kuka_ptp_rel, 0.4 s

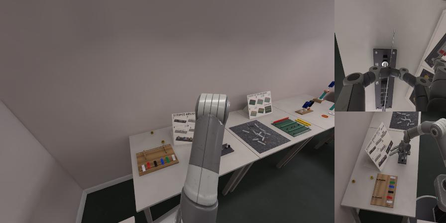R joints 41 34 -13 107 8 43 -71, 413 -414 94, 9 -1 -100, 99 -12 10, 0, tips 0 -11 157, 30 114 165, 0 6 159, -30 114 165. Torso joints 760. Camera 19 116 849, 75 -38 -55, -45 -89 0

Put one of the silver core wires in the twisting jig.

PTP_REL {A1 7.37, A2 6.84, A3 0.56, A4 -10.88, A5 -1.31, A6 5.32, A7 -6.74}
GRIP(0.2)
